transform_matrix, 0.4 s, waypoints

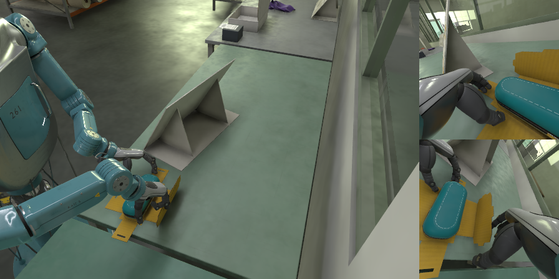R 531 -247 82, -4 -16 -99, 77 63 -13, 49, tips 15 3 124, 15 91 125, 7 44 75. L 469 -53 18, 35 -33 -88, -76 -64 -7, 63, tips 17 -10 125, 21 -88 126, 4 -87 124. Base. Camera 672 -751 799, 3 75 -66, 100 -3 1
right matrix: -0.641 0.766 -0.045 0.531 0.762 0.628 -0.156 -0.247 -0.092 -0.134 -0.987 0.082; gripper: 0.049; thumb: 0.015 0.003 0.124; index: 0.015 0.091 0.125; middle: 0.007 0.044 0.075
left matrix: 0.543 -0.763 0.352 0.469 -0.692 -0.644 -0.327 -0.053 0.476 -0.066 -0.877 0.018; gripper: 0.063; thumb: 0.017 -0.010 0.125; index: 0.021 -0.088 0.126; middle: 0.004 -0.087 0.124
base: 0.000 0.000 0.000

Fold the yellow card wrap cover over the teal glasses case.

right matrix: -0.684 0.726 -0.073 0.489 0.729 0.677 -0.104 -0.234 -0.026 -0.124 -0.992 0.099; thumb: 0.016 0.003 0.125
left matrix: 0.547 -0.761 0.349 0.468 -0.695 -0.645 -0.318 -0.053 0.467 -0.068 -0.881 0.010; gripper: 0.068; thumb: 0.015 -0.006 0.125; middle: 0.004 -0.089 0.125
